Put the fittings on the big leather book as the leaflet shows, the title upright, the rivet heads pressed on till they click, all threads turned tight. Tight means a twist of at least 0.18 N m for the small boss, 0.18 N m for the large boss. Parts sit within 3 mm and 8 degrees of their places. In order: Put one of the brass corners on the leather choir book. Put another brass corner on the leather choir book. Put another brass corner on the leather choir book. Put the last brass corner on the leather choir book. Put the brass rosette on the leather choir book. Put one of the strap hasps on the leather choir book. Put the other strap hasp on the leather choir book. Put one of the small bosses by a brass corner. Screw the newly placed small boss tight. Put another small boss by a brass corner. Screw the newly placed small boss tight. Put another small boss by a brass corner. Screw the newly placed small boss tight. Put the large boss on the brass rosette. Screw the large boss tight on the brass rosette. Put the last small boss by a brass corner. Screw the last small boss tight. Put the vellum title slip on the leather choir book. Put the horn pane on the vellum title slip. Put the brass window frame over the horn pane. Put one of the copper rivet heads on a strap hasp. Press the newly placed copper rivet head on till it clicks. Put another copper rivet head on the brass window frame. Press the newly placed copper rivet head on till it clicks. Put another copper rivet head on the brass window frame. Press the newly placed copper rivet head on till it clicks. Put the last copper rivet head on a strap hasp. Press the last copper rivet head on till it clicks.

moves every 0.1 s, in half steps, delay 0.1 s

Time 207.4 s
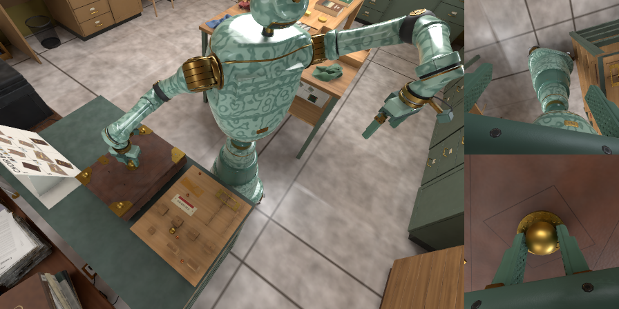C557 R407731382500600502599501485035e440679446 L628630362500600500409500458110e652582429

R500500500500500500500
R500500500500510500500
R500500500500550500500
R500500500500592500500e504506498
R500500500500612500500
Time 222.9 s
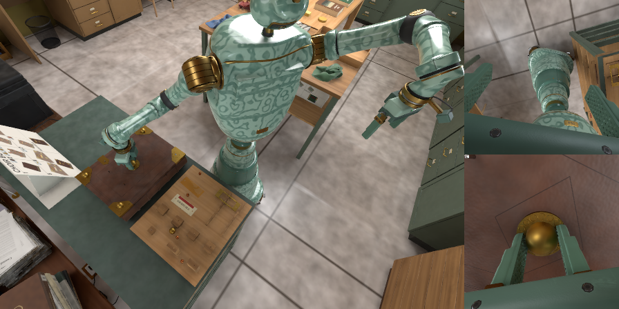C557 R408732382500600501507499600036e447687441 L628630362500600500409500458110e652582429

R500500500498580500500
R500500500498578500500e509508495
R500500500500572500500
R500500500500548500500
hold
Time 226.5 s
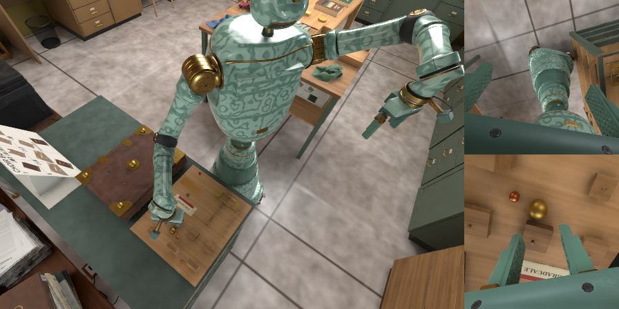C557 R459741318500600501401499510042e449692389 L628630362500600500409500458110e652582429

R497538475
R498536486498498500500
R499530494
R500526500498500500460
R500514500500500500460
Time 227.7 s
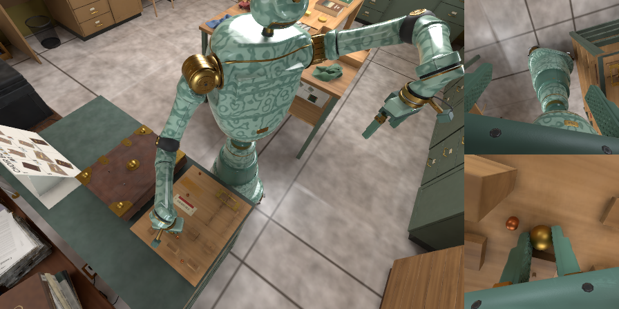C557 R459752314500600501400500510024e452692385 L628630362500600500409500458110e652582429

R500452500e482444498 L498454504e496456504
R500444502e480444498 L500446504e494452501
R500446500e482446498 L500448500e494454501
R500456500e486450498 L500458498e496458502
R500462500e488452499 L500464500e498462502
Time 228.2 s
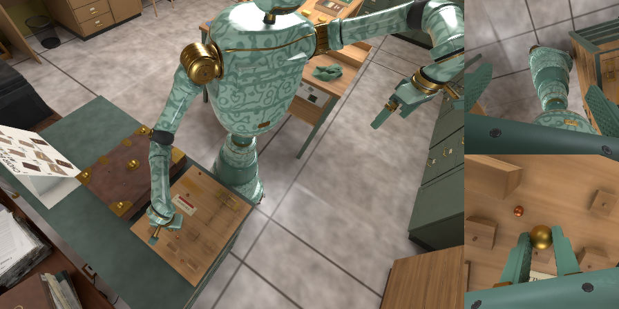C557 R459741314500600501400500510024e448679384 L627619362500600500409500458110e651571430

R500460500e486450498 L500462502e500462502
R500460502e484446496 L500460502e500462500
R500468502e486446496 L500468500e502464500
R500482500e487458494 L500484500e502476498
Re488480497 L502496500
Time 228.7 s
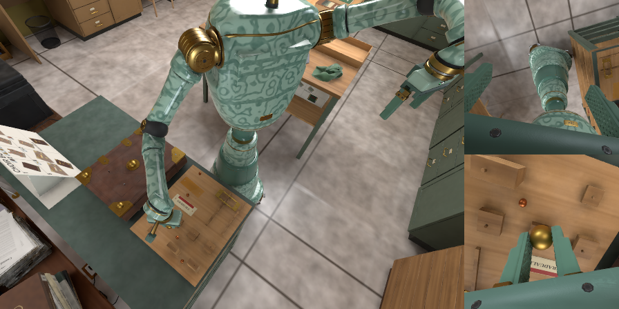C557 R459730314500600501400500510024e444665383 L627608362500600500409500458110e650561430

hold
hold
hold
R498478518500484500500
R498454536500464500500
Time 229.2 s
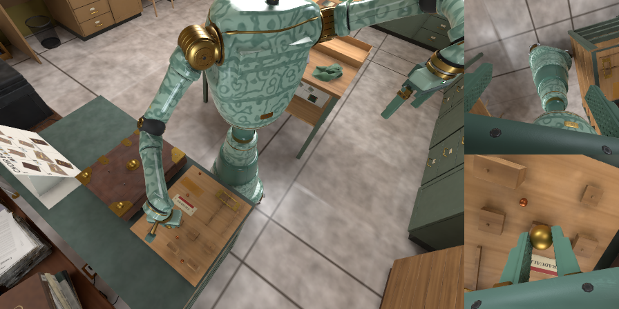C557 R459729314500600501400500510024e443663382 L628607362500600500409500458110e651560430

R496432554500444500500
R494420566502430500500
R494416572502424500500e433446541
R496420572502422500500e441448541
R498428572502420500500e451452545
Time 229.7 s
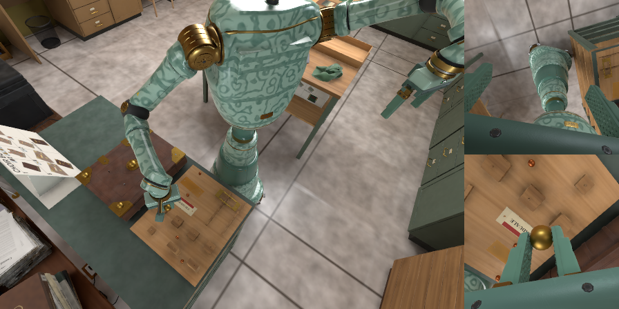C557 R458711328500600500409500459024e427653393 L627607362500600500409500458110e651560430

R495436574504420500500e460458546
R495446574502420500500e470466551
R496458572502420500500e479480556
R496472572502422500500e491492561
R494482572502422502500e500500568
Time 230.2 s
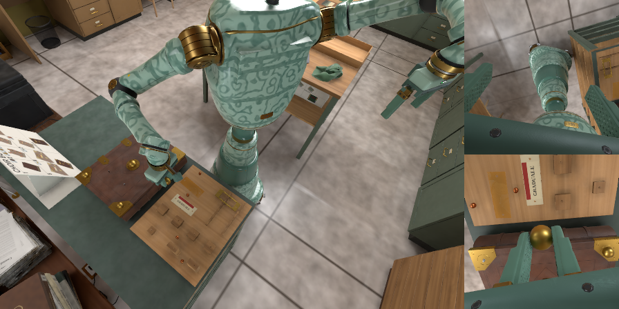C557 R457695347500600500460500408024e418644407 L628607362500600500409500458110e651560430

R493496574500420502500e511508578
R495508574500420502500e520516585
R495522574502422500500e534522590
R494532572502422500500e547524594
R494544570500422500500e559524599
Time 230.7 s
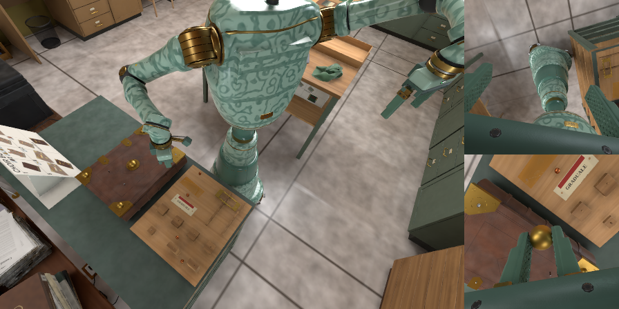C557 R455695364500600500525500403024e422648429 L628607362500600500409500458110e651560430

R496556572500422502500
R498564572500422502500
R496570572500422500500
R494578570498422500500e563488578
R494578566498424500500e559488565
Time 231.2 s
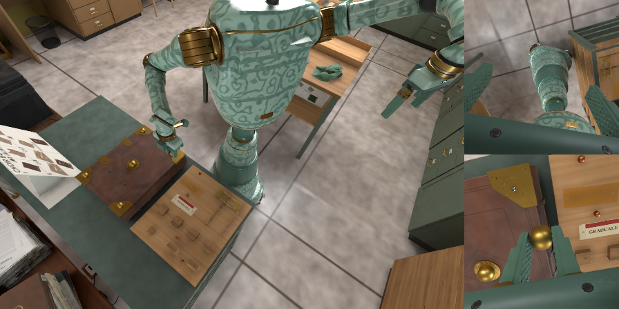C557 R454711385500600502587501450024e437650454 L628607362500600500409500458110e651560430

R498566556500438500500e529482542
R499548542500456500500
R499526522500476500500
hold
hold
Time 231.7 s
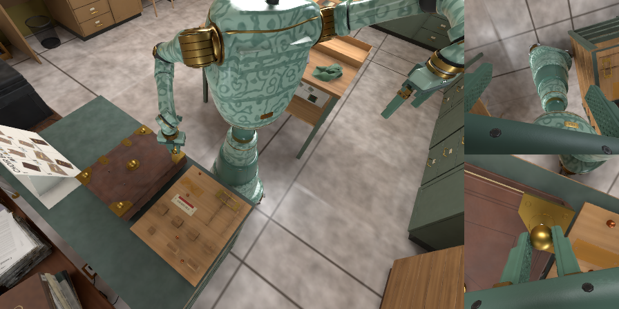C557 R453727398499600501600501497024e444646464 L628607362500600500409500458110e651560430

R500498500
R500500500
R500510500
R500518498498500500500
R500516498
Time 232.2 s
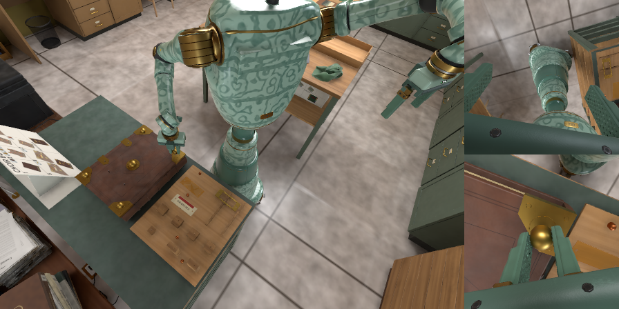C557 R453728398499600501600501497024e444646464 L628607362500600500409500458110e651560430

R500510500
R500508500
R500508500
hold
R500500500
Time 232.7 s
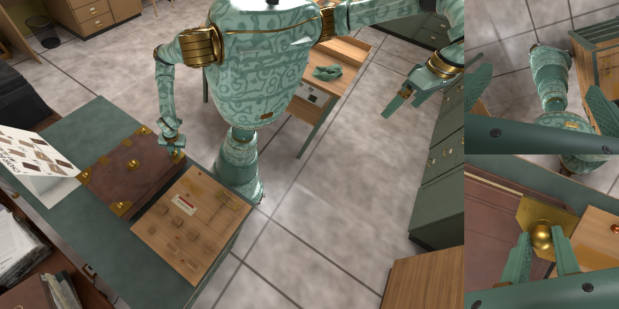C557 R453731398500600501600500497024e445647463 L628607362500600500409500458110e651560430

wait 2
R500500500500548500500e541520511
R498500500500596500500e581538517
R498500500500616500500
R498500500500616500500e592540505
R498500500500616500500
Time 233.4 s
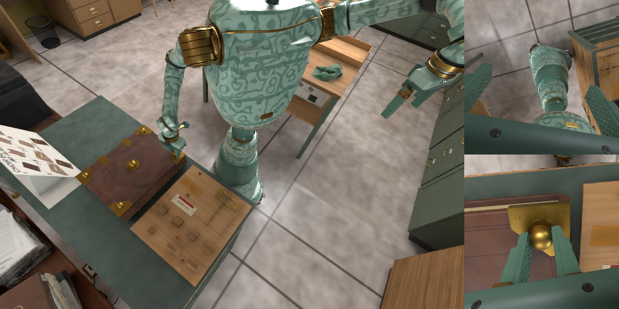C557 R453731398500600501583501444024e458653466 L628607362500600500409500458110e651560430

R500500500500616500500e565526495
R500500500500616500500e533514496
R500500500500616500500e512506497
R500500502500616500500e502500500
R500500500500616500500e496498502
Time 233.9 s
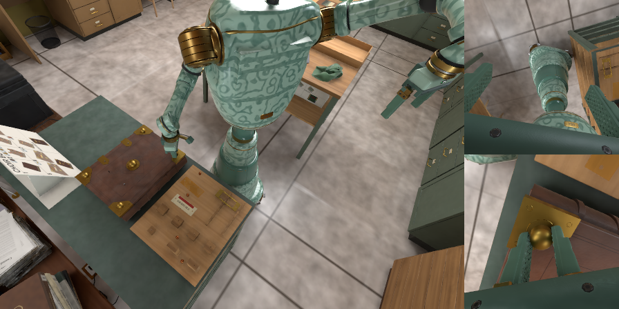C557 R453731399500600501489501401024e472659465 L628607362500600500409500458110e651560430

R500500500500616500500e492496501
R500500500500616500500e502500500
R502500500500616500500e504502500
R502500500500616500500e500500500
R502500500500616498500e496498502
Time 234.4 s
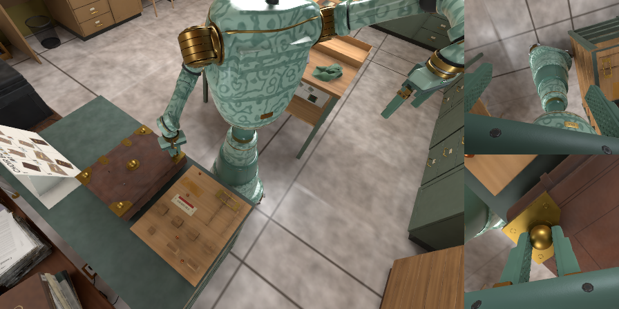C557 R453731399500600501407500464024e472659465 L628607362500600500409500458110e651560430

R502500500500616500500e496498502
R502500500500616500500e498500500
R502500500500616498500e504502498
R502500500500616498500e502502498
R502500500500616500500e496498502
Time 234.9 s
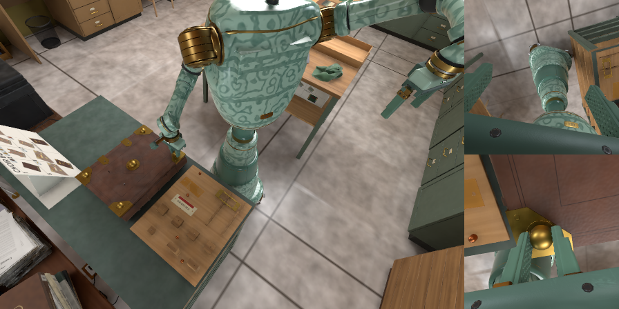C557 R453731399500600502424499565024e472659465 L627607362500600500409500458110e651560430

R502500500500616500500e492496501
R502500500500616500500e504500498
R502500500500612500500e508504499
R502500500500602500500e508504499
R502500500500562500500
